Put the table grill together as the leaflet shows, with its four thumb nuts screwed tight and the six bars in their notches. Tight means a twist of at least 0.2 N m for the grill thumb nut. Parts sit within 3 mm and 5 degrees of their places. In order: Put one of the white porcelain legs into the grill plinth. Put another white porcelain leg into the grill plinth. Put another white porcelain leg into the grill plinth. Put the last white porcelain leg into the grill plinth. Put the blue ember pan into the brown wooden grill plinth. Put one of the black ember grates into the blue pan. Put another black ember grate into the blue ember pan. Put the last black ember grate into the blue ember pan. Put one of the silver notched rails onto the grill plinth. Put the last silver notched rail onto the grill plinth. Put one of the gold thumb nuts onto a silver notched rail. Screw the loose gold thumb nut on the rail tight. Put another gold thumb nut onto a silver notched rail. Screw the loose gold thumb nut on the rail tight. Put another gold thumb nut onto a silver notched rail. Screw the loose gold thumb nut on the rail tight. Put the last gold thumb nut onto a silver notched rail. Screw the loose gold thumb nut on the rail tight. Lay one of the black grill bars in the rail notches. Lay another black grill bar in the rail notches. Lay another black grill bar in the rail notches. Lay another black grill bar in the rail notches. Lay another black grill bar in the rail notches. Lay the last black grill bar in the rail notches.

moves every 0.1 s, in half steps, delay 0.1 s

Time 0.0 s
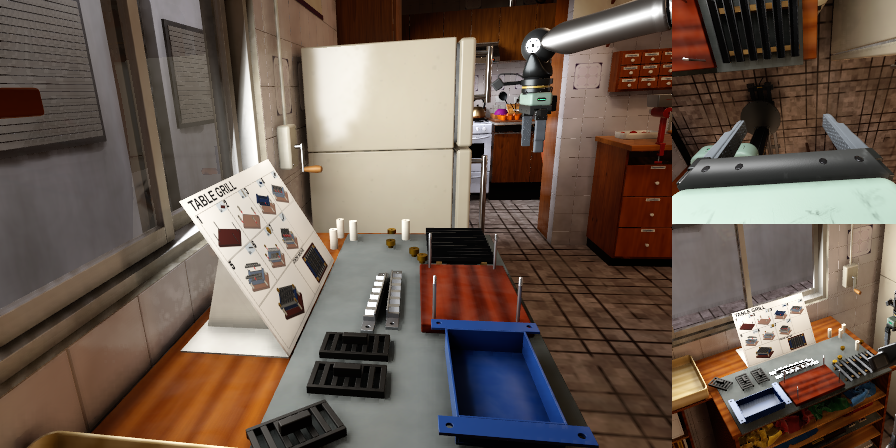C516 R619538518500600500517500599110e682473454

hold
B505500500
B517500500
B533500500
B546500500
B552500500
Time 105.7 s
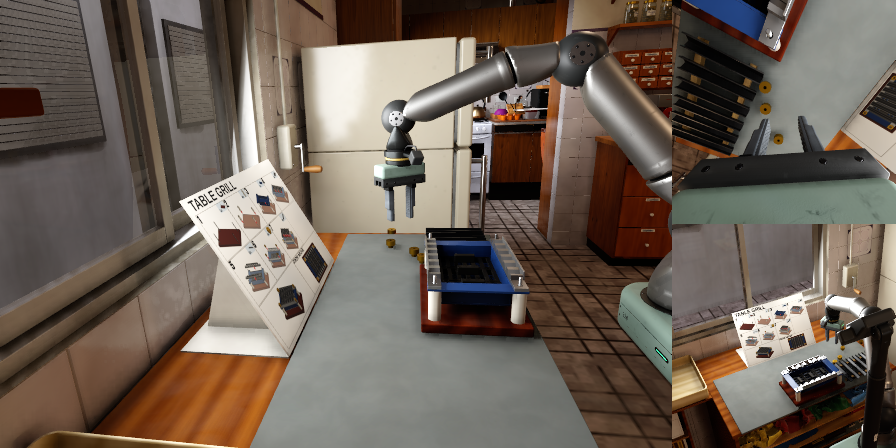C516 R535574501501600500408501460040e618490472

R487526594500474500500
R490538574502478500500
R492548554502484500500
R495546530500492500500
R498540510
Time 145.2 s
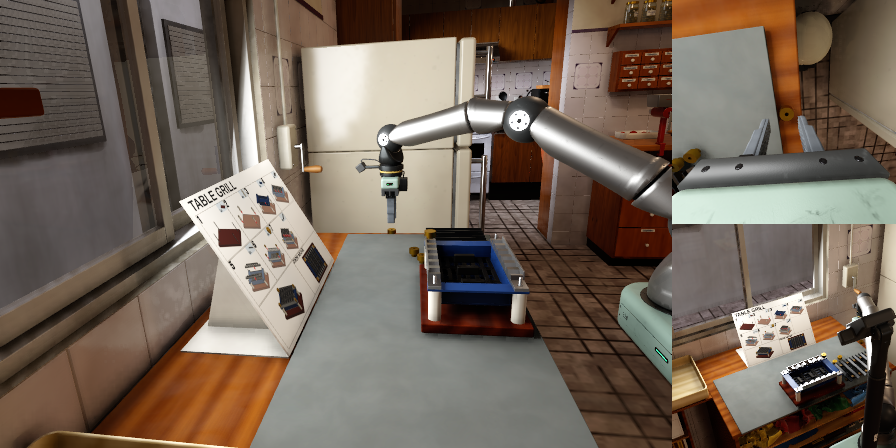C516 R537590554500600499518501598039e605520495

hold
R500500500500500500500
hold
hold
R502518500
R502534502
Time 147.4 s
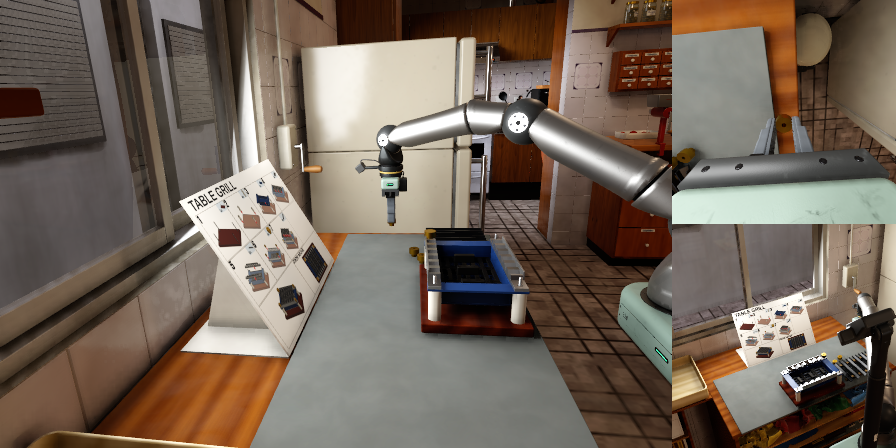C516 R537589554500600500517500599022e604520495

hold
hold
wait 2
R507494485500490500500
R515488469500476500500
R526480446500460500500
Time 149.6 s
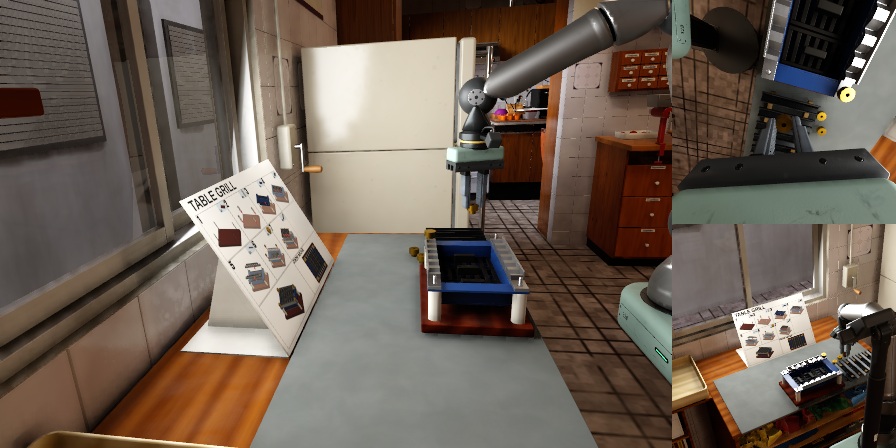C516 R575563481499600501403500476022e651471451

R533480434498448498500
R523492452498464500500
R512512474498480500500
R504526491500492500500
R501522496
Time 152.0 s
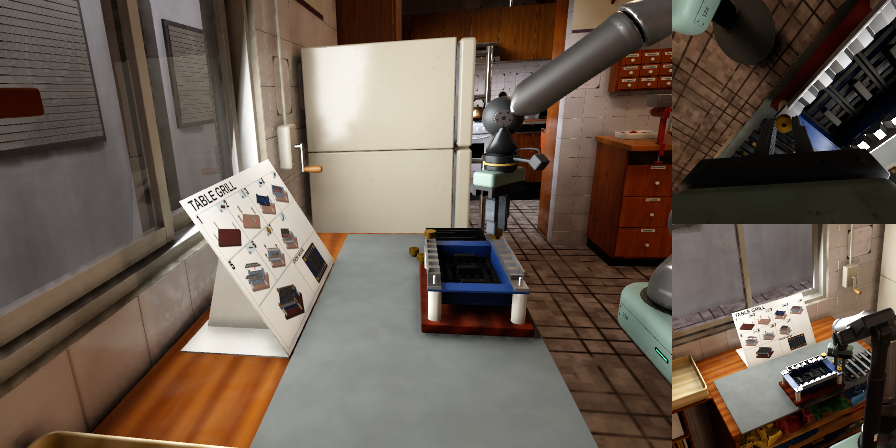C516 R581573467500600500419500442022e656470443

R500502500500552500500
R500502500500588498500
R500502500500604498500
R500502500500606500500
R502502500500606500500
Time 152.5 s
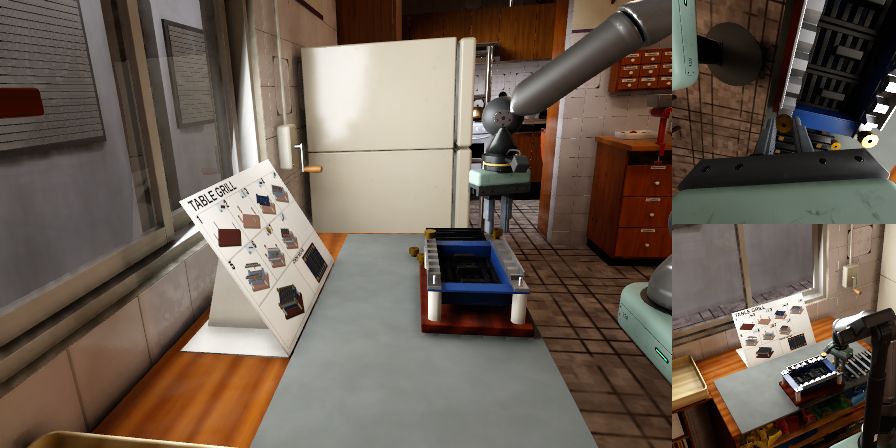C516 R581574467500600500400500496022e656470443

R502502500500608498500
R502502500500608498500
R502502500500606498500
R502502500500606498500
R502502500500606498500
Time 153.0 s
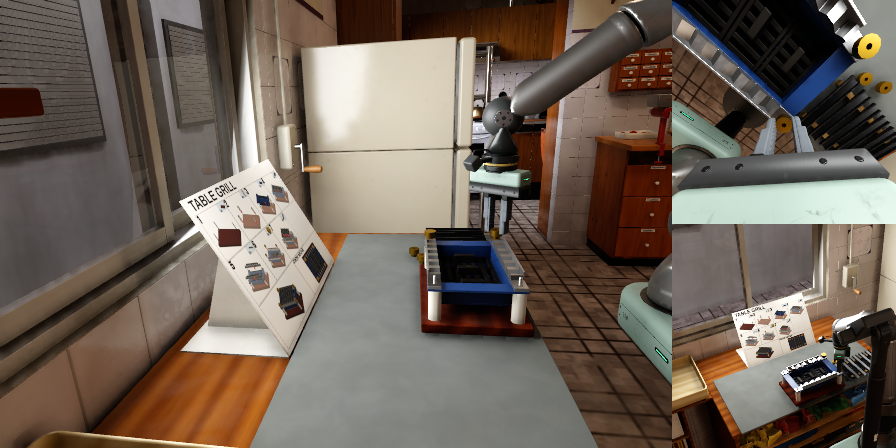C516 R581574467500600500444500583022e656470443

R502502500500608498500
R502502500500606498500
R502502500500606498500
R502502500500606498500
R502502500500606500500
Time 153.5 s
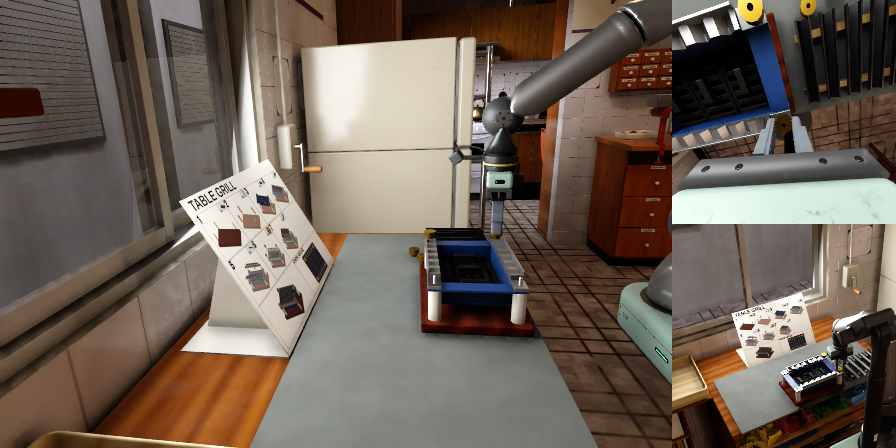C516 R581574467500600500542500591022e656470443

R502502500500606500500
R502502500500606498500
R502502500500606498500
R500502500500608500500
R500502500500606500500
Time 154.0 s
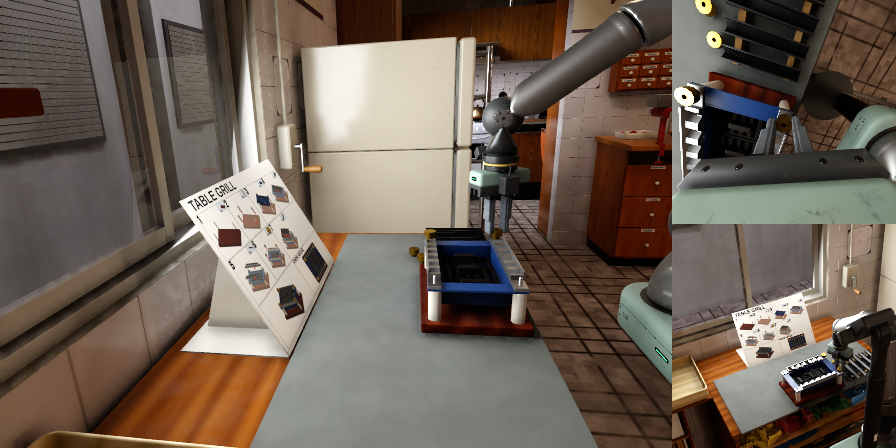C516 R581574467500600500599500511022e656470443

R500502500500606498500
R500502500500606498500
R500500500500606500500
R500500500500606500500
R500500500500606500500
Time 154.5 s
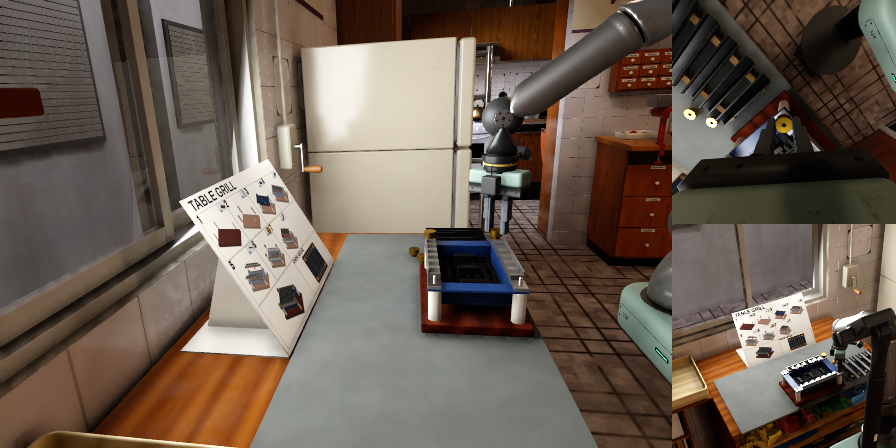C516 R581574467500600500561500421022e656470443

R500500500500598500500
R500500500500560500500
R500500500500520500500
hold
hold
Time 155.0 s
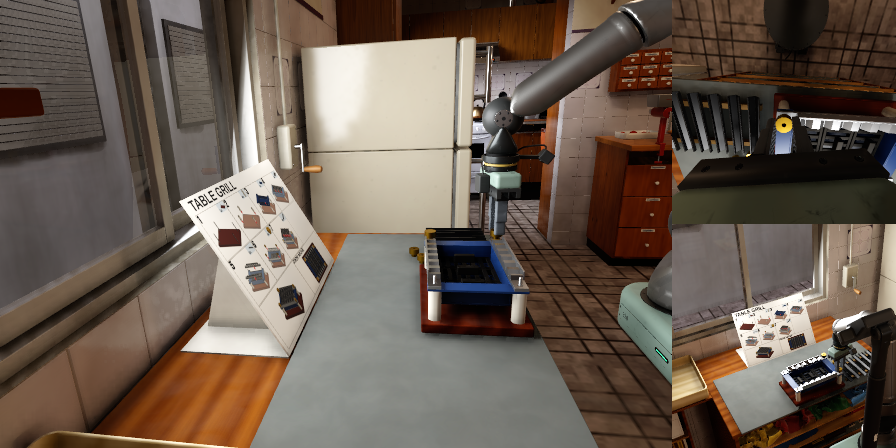C516 R581574467500600500498500400022e656470443

R500500500500498500515
R500500500500486500507
R500500500500450500500
R500500500500416500500
R500500500500402500500
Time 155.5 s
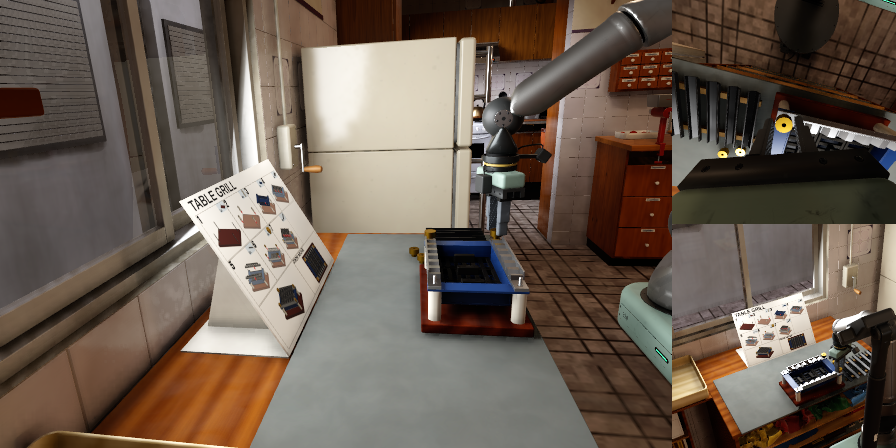C516 R581574467500600500525500403029e656470443

R500500500498400500500
R500500500498400500500
R500500500500400500500
R500500500500398502500
R500500500500398502500
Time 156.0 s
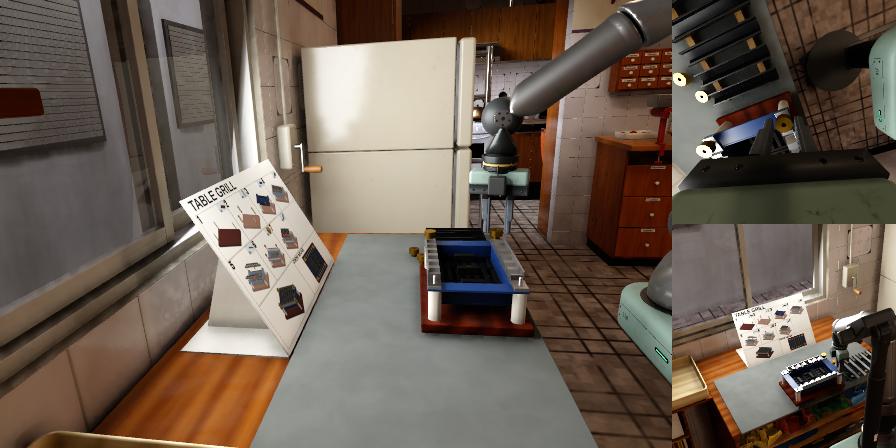C516 R581574467500600500594500465029e656470443

R500500500500400500500
R500500500500400500500
R500500500500398500500
R502500500500398500500
R500500500500400500500
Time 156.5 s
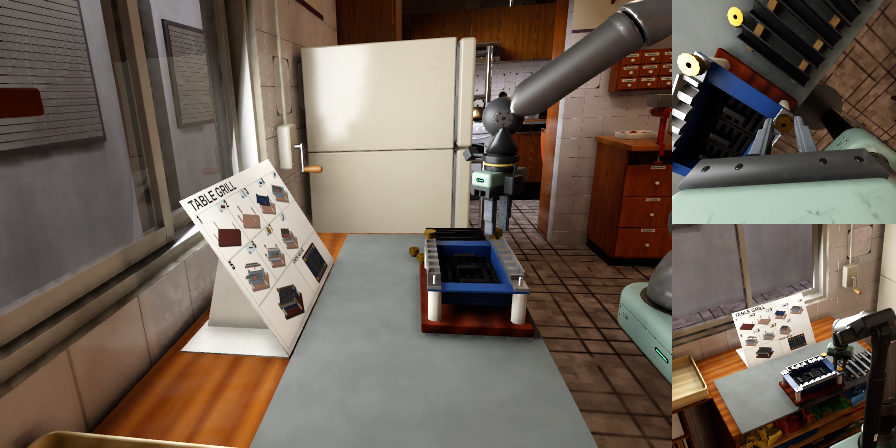C516 R581574467500600500581500559029e656470443

R500500500500400500500
R500500500500400500500
R500500500500400500500
R500500500500398500500
R500500500500398500500
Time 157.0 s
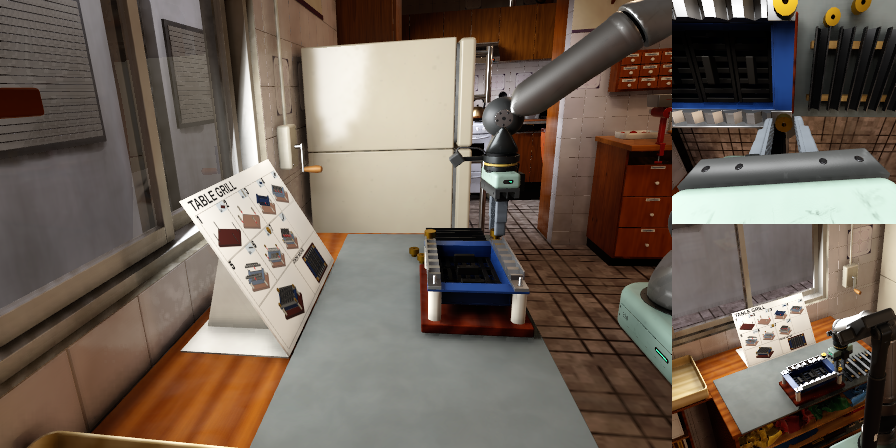C516 R581574467500600500498500600029e656470443

R500500500500398500500
R500500500500400500500
R500500500500400500500
R500500500500398500500
R500500500498398500500
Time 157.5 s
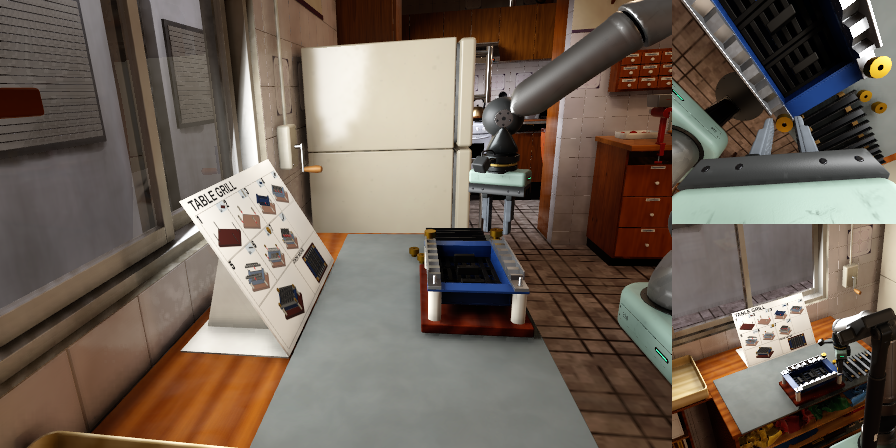C516 R581574467500600500416500554029e656470443

R500500500498400500500
R500500502500400502500
R500500500500398502500
R500500500500398500500
R500500500500406500500
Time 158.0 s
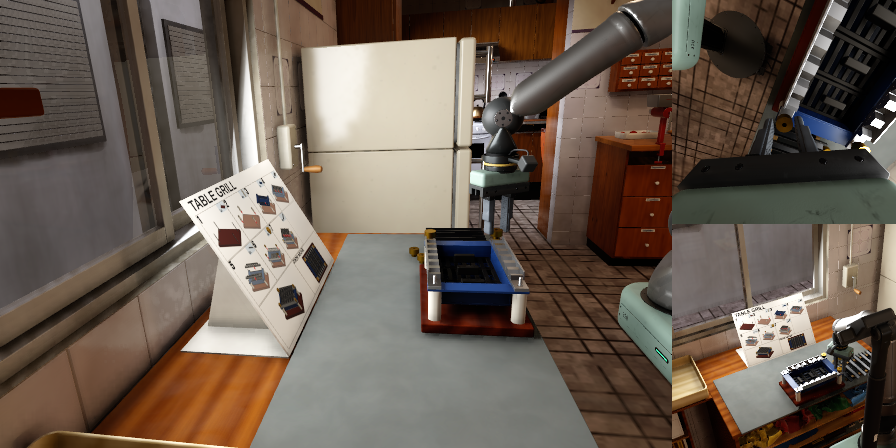C516 R581574467500600499408500460029e656470443

R500500500500444500500
R500500500500482500500
hold
hold
R500500500500504500485
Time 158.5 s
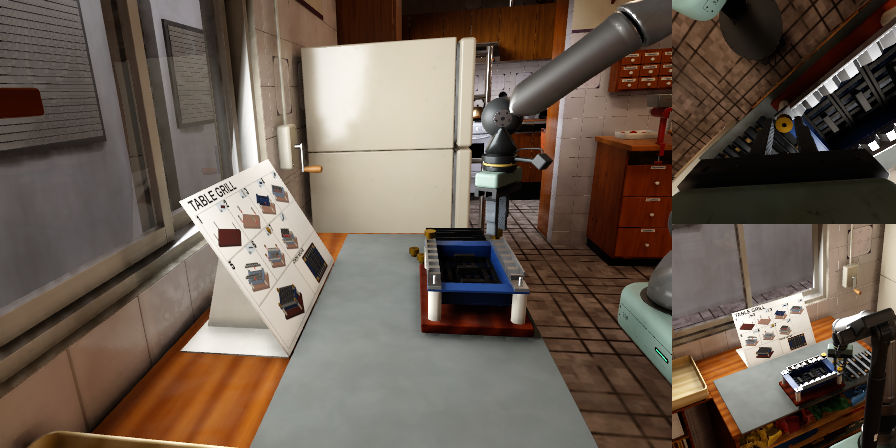C516 R581574467501600500428500431029e656470443

R500500500500514500500
R500500500500550500500
R500500500500588500500
R500500500500604500500
R500500500502606500500
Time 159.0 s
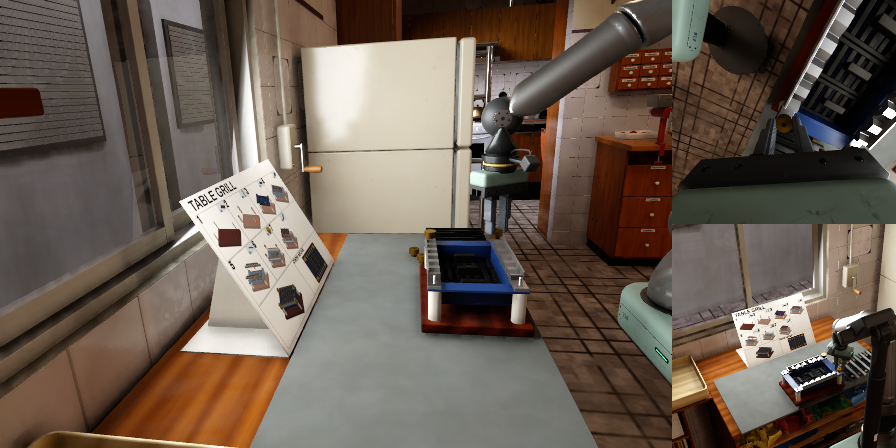C516 R581574467500600499404500472022e656470443

R500500500502606498500
R500500500500608500500
R500500500500608500500
R500500500500606498500
R500500500500606498500
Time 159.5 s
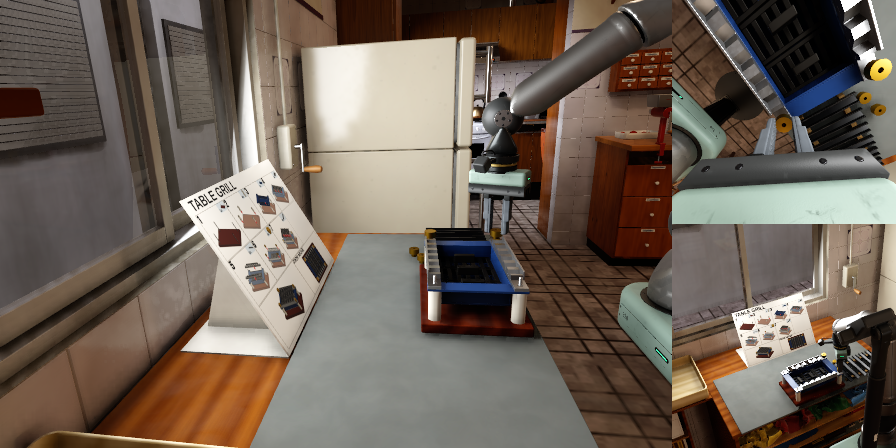C516 R581574467500600500427500568022e656470443

R502500500500606500500
R502500500500606500500
R500500500500606498500
R500500500500606498500
R500500500500606500500
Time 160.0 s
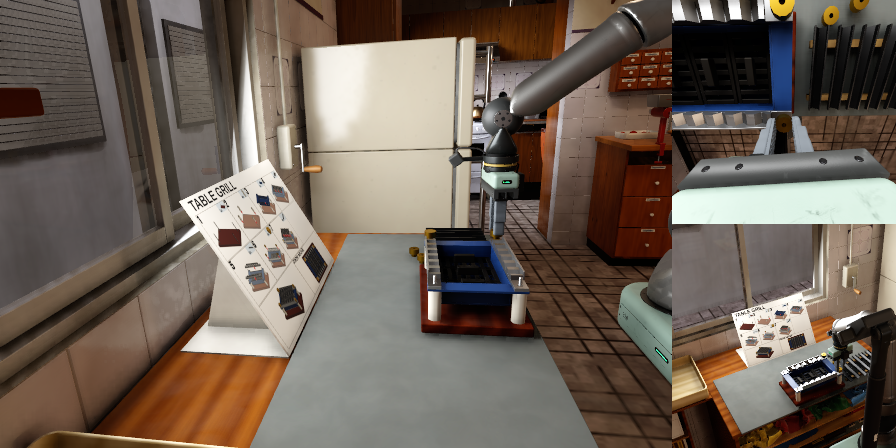C516 R581574467500600500520500598022e656470443

R500500500500608500500
R500500500500608498500
R502500500500606498500
R500500500500606500500
R500500500500606500500
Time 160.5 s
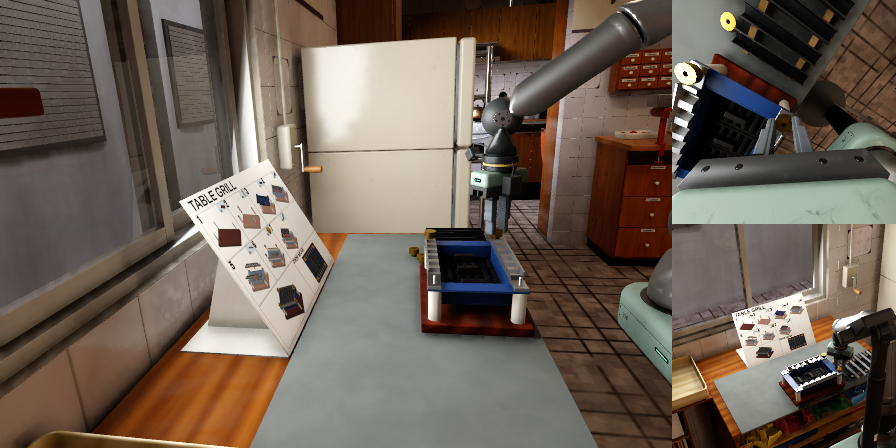C516 R581574467500600499594500534022e656470443

R500500500500606498500
R500500500500606498500
R500500500500606498500
R500500500500608498500
R500500500500608498500
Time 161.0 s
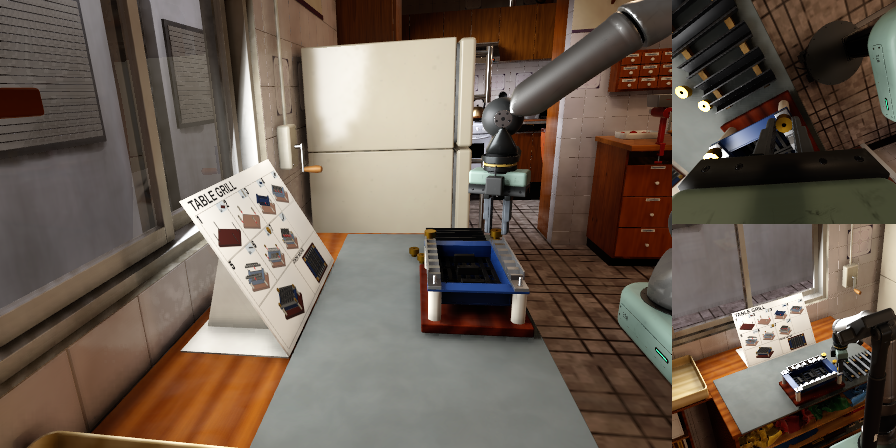C516 R581574467500600499578500437022e656470443

R500500500500606500500
R500500500500598500500
R500500500500562500500
hold
hold
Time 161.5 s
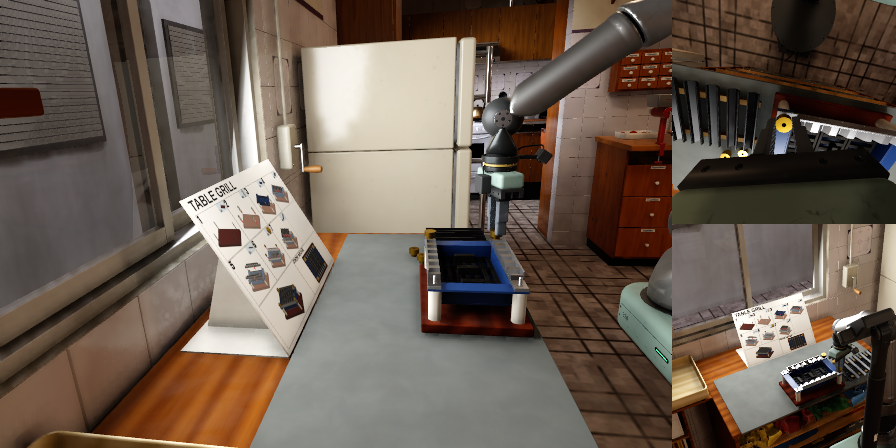C516 R581574467500600499510499401022e656470443

hold
R500500500500496500514
R500500500500486500507
R500500500500452500500
R500498500500416500500
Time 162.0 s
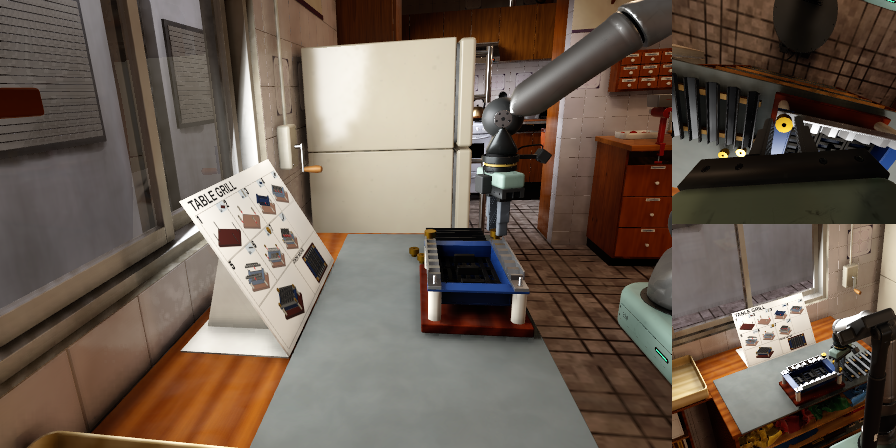C516 R581574467500600499520499402029e656470443

R500498500500402500500
R500500500500400500500
R500500500500398500500
R500500500500398500500
R500500500500400500500
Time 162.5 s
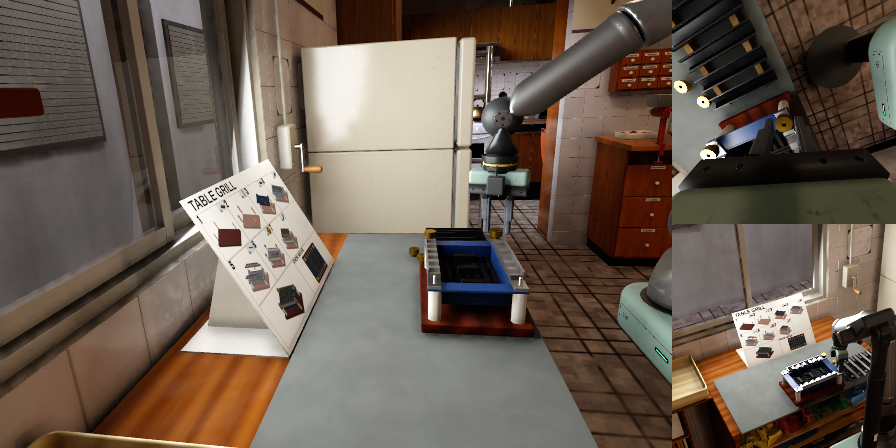C516 R581574467500600500591500459029e656470443

R500500500498400500500
R500500500498398500500
R500500500500398502500
R500500500500398502500
R500500500500400500500
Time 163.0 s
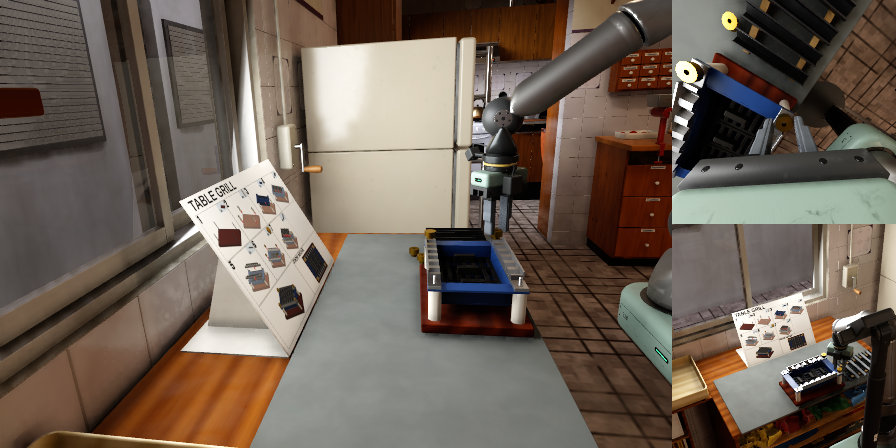C516 R581574467500600500585500552029e656470443

R500500500500400500500
R500500500500400500500
R500500500500398500500
R500500500500398500500
R500500500500400500500
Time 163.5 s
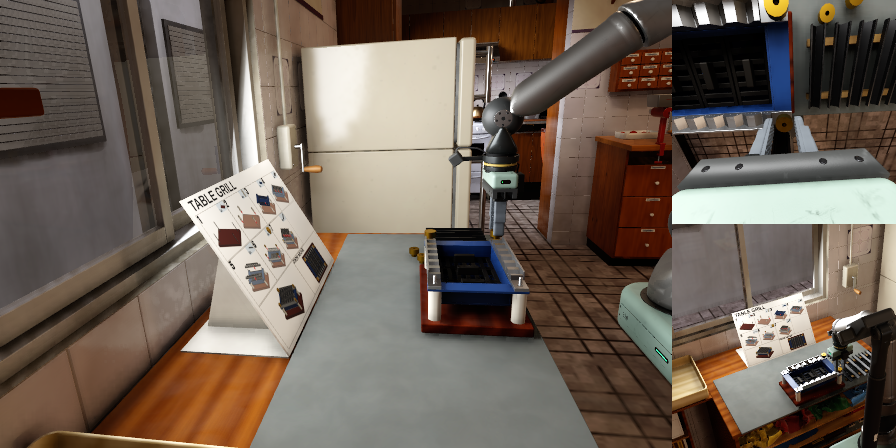C516 R581574467500600500504500600029e656470443

R500500500500400500500
R500500500500398500500
R500500500500398500500
R500500500500400500500
R500500500500400500500
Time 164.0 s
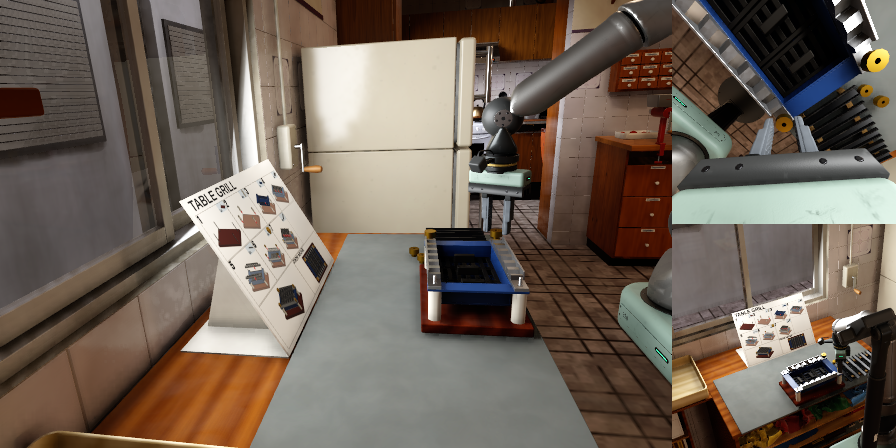C516 R581574467500600500420500560029e656470443

R500500500498398500500
R500500500498398500500
R500500500500400502500
R500500500500400502500
R500500500500400500500
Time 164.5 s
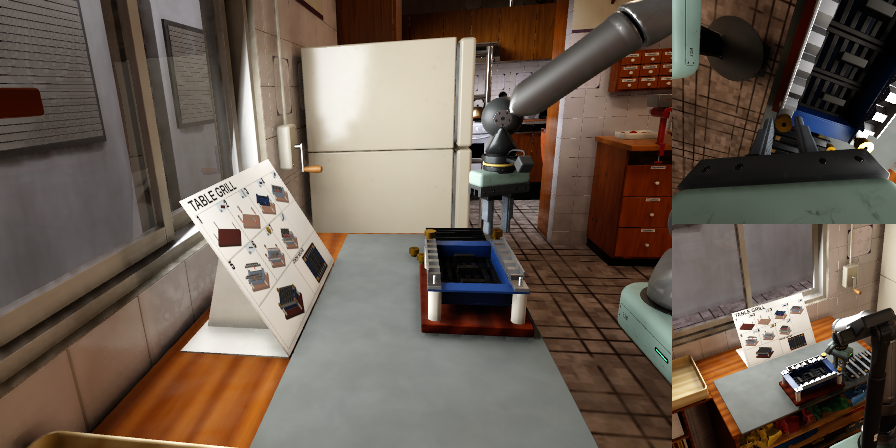C516 R581574467500600500406500467029e656470443

R500500500500406500500
R500500500500442502500
R500500500500480500500
hold
hold
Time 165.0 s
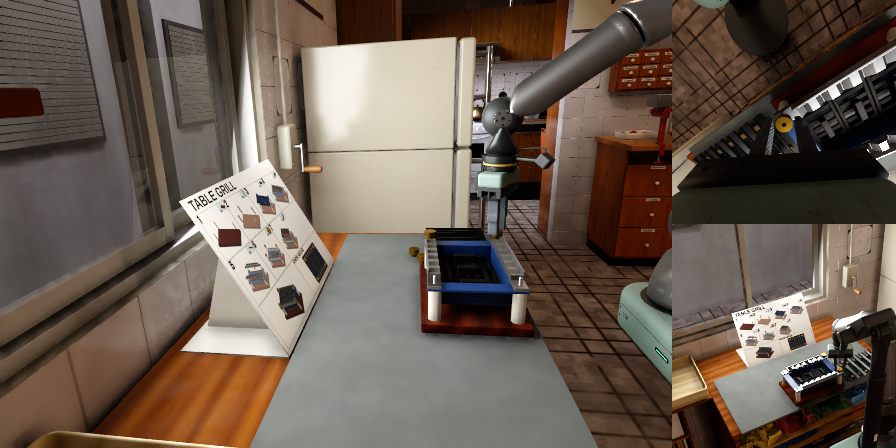C516 R581574467501600500437500422029e656470443

R500500500500506500485
R500500500500516500500
R500500500500548500500
R500500500500582500500
R500500500500598500500
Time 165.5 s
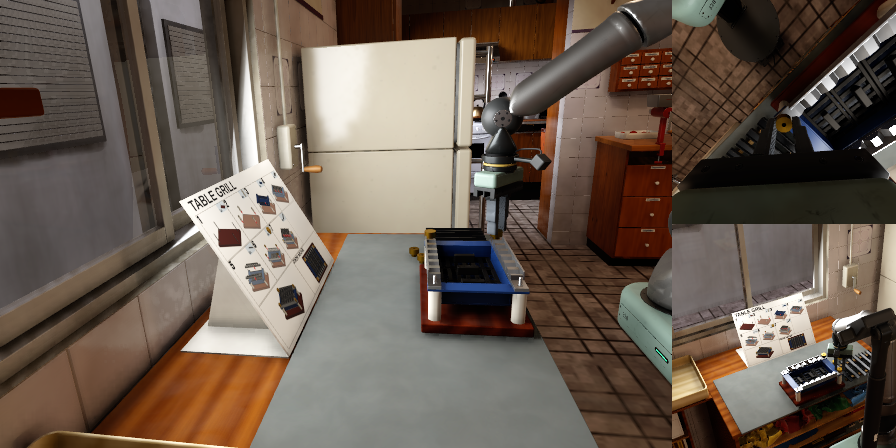C516 R581574467501600500419500442022e656470443

R500500500500602500500
R500500500502602500500
R500500500502602500500
R500500500500602500500
R500500500500600500500
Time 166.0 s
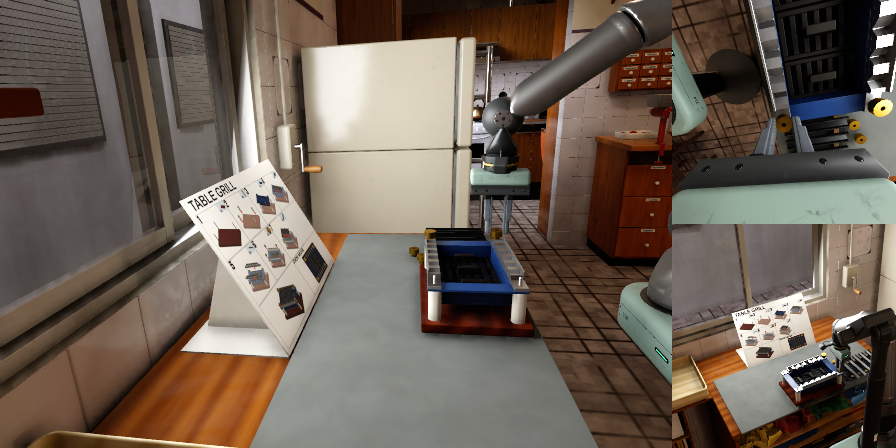C516 R581574467500600500406500535022e656470443

R500500500500600500500
R500500500500602498500
R500500500500602498500
R500500500500600500500
R500500500500600500500
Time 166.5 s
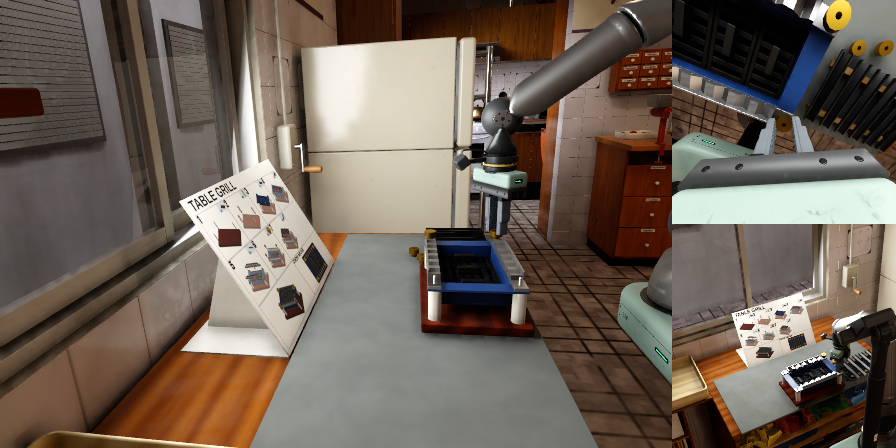C516 R581574467500600500476500597022e656470443

R500500500500602500500
R500500500500602500500
R500500500500602500500
R500500500500602498500
R500500500500602498500
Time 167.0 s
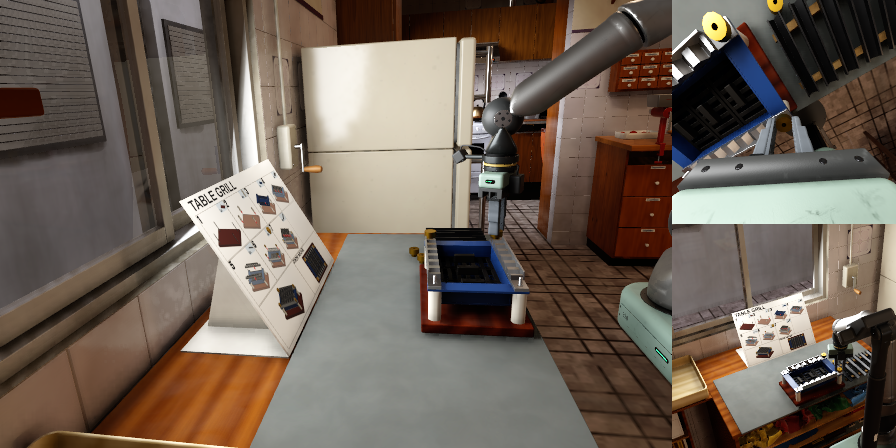C516 R581574467500600500568500574022e656470443

R500500500500600500500
R500500498500600500500
R500500498500602498500
R500500498500602498500
R500500500500600498500
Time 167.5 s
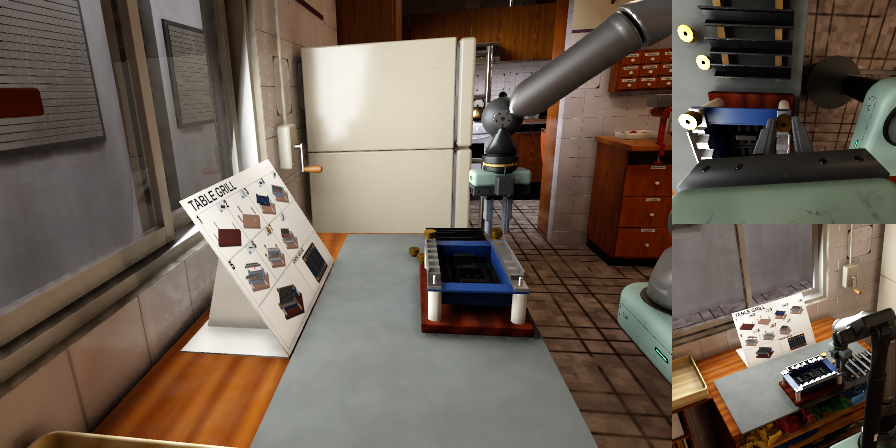C516 R581574467500600499599500485022e656470443

R500500500500600500500
R500500500500602500500
R500502500500602500500
R500502500500600498500
R500502500500594498500
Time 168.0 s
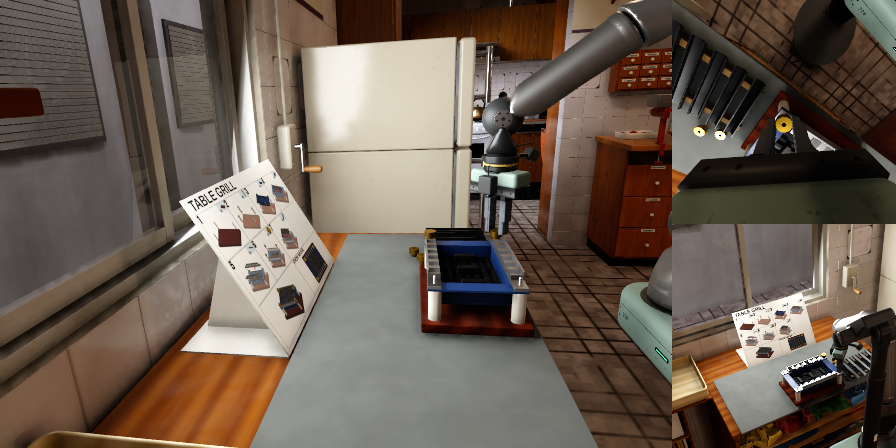C516 R581574467500600499543499410022e656470442

R500502500500558500500
R500500500500520500500
hold
hold
R500500500500496500515
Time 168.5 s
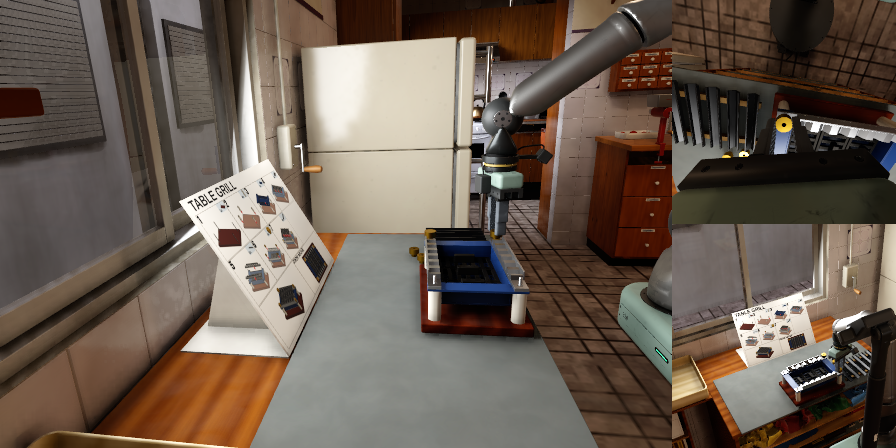C516 R581574467500600499509499400022e656470442

R500500500500486500507
R500500500500450500500
R500500500500416500500
R498498500500402500500
R498498500500398502500
